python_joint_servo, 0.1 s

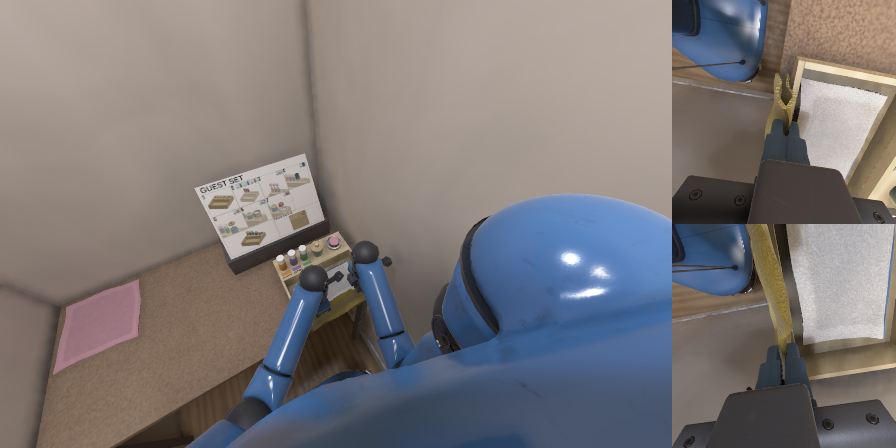R joints 13 -9 116 0 -106 -103, 364 -283 121, 0 0 -100, 100 0 0, 8. L joints -50 14 89 0 -103 140, 363 -120 122, 0 1 -100, 100 0 0, 4. Torso joints 811. Base. Camera 96 -38 911, 55 -31 -78, -49 -87 0
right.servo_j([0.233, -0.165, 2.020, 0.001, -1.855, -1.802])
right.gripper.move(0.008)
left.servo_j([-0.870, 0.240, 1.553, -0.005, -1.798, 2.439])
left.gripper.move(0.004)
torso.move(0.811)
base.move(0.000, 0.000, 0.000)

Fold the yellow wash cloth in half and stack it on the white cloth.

right.servo_j([0.213, -0.096, 1.913, -0.001, -1.816, -1.782])
left.servo_j([-0.825, 0.287, 1.443, -0.006, -1.731, 2.395])
left.gripper.move(0.001)
